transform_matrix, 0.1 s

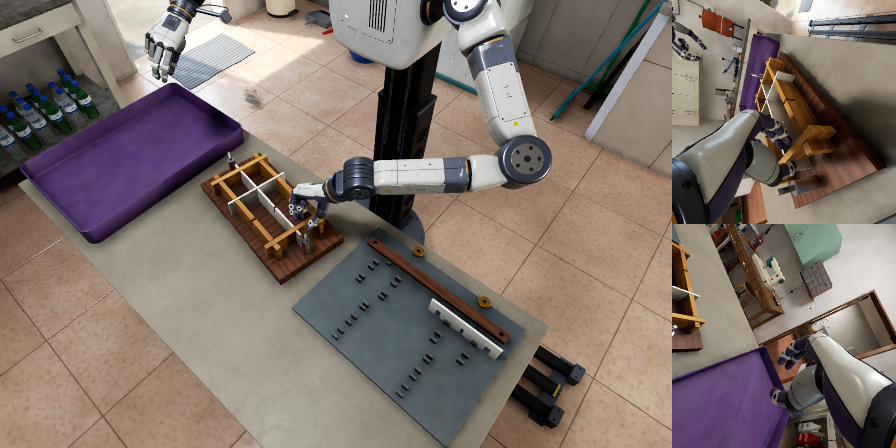R 485 -365 286, 45 -15 -88, 79 53 31, 37, tips 15 21 124, 24 72 125, 6 73 125, -10 40 66, -21 39 60. L 502 118 91, 49 -7 -87, 15 99 1, 25, tips 15 -26 124, 24 -66 125, 7 -67 125, -10 -41 59, -22 -41 54. Base. Camera 907 588 905, -44 -40 -80, -66 75 -1
right matrix: -0.419 0.790 0.447 0.485 0.836 0.528 -0.150 -0.365 -0.354 0.310 -0.882 0.286; gripper: 0.037; thumb: 0.015 0.021 0.124; index: 0.024 0.072 0.125; middle: 0.006 0.073 0.125; ring: -0.010 0.040 0.066; little: -0.021 0.039 0.060
left matrix: -0.856 0.154 0.493 0.502 0.137 0.988 -0.071 0.118 -0.498 0.007 -0.867 0.091; gripper: 0.025; thumb: 0.015 -0.026 0.124; index: 0.024 -0.066 0.125; middle: 0.007 -0.067 0.125; ring: -0.010 -0.041 0.059; little: -0.022 -0.041 0.054
base: 0.000 0.000 0.000

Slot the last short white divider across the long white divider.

right matrix: -0.419 0.790 0.447 0.485 0.836 0.528 -0.150 -0.365 -0.355 0.310 -0.882 0.286; thumb: 0.014 0.021 0.124; index: 0.024 0.073 0.125; middle: 0.006 0.072 0.125; little: -0.021 0.039 0.059
left matrix: -0.870 0.032 0.492 0.499 0.029 0.999 -0.014 0.139 -0.492 0.002 -0.871 0.111; gripper: 0.019; thumb: 0.015 -0.030 0.124; index: 0.024 -0.064 0.125; middle: 0.007 -0.064 0.125; ring: -0.010 -0.040 0.064; little: -0.022 -0.040 0.057
